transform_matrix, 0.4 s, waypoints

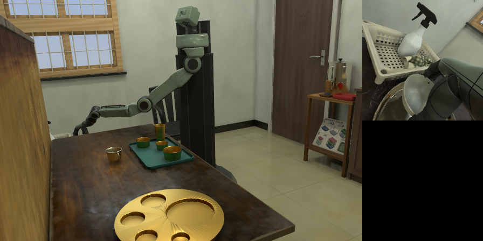R 87 -811 580, -6 -13 -99, -40 -91 14, 94, tips 18 0 148, 31 115 150, 8 112 149, -14 52 67. Base. Camera 1885 134 1185, -96 -12 -25, -11 99 -5
matrix: 0.915 -0.399 -0.055 0.087 -0.402 -0.907 -0.125 -0.811 0.000 0.137 -0.991 0.580; gripper: 0.094; thumb: 0.018 0.000 0.148; index: 0.031 0.115 0.150; middle: 0.008 0.112 0.149; ring: -0.014 0.052 0.067
base: 0.000 0.000 0.000

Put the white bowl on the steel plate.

matrix: 0.916 -0.398 -0.054 0.088 -0.402 -0.906 -0.130 -0.811 0.003 0.141 -0.990 0.547; gripper: 0.080; thumb: 0.018 0.012 0.149; index: 0.030 0.107 0.151; middle: 0.009 0.106 0.149
